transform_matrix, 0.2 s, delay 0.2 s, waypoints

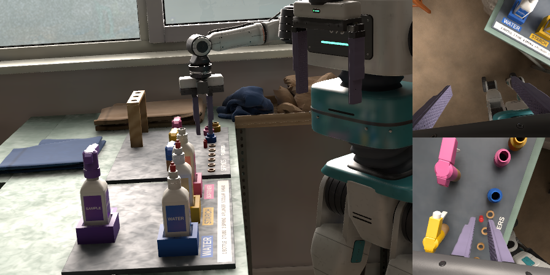R 138 -576 69, 0 0 -100, -88 48 0, 26. L 361 187 333, 0 0 -100, 0 -100 0, 128. Base. Camera 1236 1092 610, -53 -80 -27, -82 57 -6
right matrix: -0.484 -0.875 0.000 0.138 -0.875 0.484 0.002 -0.576 -0.002 0.001 -1.000 0.069; gripper: 0.026
left matrix: 1.000 0.001 0.001 0.361 0.001 -1.000 -0.001 0.187 0.001 0.001 -1.000 0.333; gripper: 0.128
base: 0.000 0.000 0.000

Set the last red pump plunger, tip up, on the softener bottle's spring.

right matrix: -0.494 -0.870 0.000 0.138 -0.870 0.494 0.005 -0.576 -0.004 0.002 -1.000 0.039
left matrix: 1.000 0.001 0.000 0.361 0.001 -1.000 -0.001 0.187 0.000 0.001 -1.000 0.334
